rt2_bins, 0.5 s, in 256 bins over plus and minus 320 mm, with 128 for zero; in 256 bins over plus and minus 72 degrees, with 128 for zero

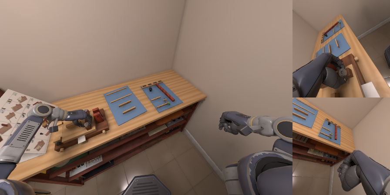R 304 -390 261, -1 0 -100, 100 1 -1, 0, tips 21 44 80, 17 48 124, 6 44 75, -10 40 66, -22 38 59. L 469 359 120, 0 0 -100, -52 86 0, 20, tips 16 -30 124, 24 -65 125, 6 -64 125, -10 -42 56, -22 -42 51. Base. Camera 112 -7 702, 70 -6 -72, -9 -100 0

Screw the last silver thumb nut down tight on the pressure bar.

0 128 128 128 128 128 128 255 128 128 128 128 128 128 128 128 128 128 128 128 128 128 128 128 128 128 128 127 81 193 128 134 129 128 124 129 128 125 129 128 128 128 128 128 128 128 128 128
